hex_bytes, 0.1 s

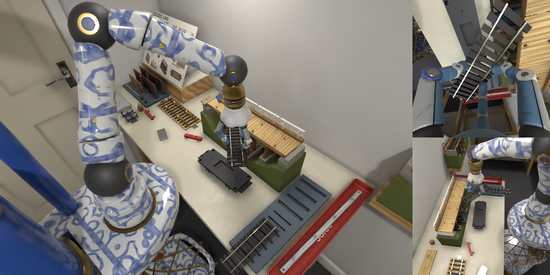R 46 563 537, 4 100 0, 100 -4 -3, 44, tips 0 -34 147, 22 17 145, -22 17 144. Base. Camera 778, -7 71 70, 100 10 0

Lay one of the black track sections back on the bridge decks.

91F80A7D37FE7FF712CB3800800800800800800800800800800800800
